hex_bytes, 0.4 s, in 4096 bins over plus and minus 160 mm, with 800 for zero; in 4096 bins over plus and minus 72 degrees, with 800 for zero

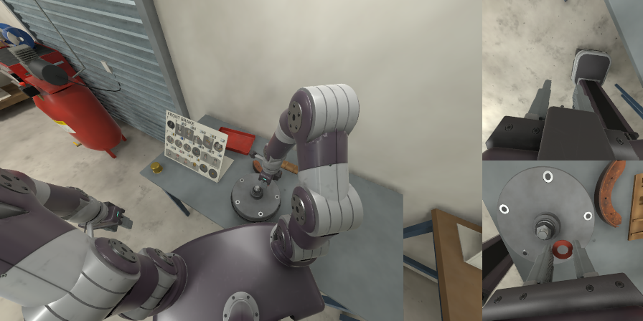R 114 642 352, 0 100 5, 51 -4 86, 35. L -430 607 152, 0 100 1, 98 0 19, 40. Base. Camera 842, 0 81 59, 100 0 0

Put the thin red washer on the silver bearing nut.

85E6BC76381B828803C937F67FA7FF80080080092A800800800
